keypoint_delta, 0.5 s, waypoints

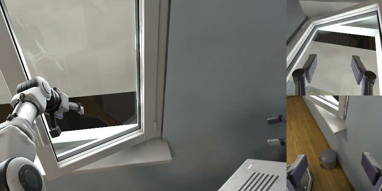R 475 785 686, -81 52 28, 31 -3 95, 96. L -251 645 651, 18 85 50, -97 23 -4, 65. Camera 2099, 0 66 75, 100 1 0

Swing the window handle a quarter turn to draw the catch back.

R500500500499500500499500500 L535627478479407592465409594
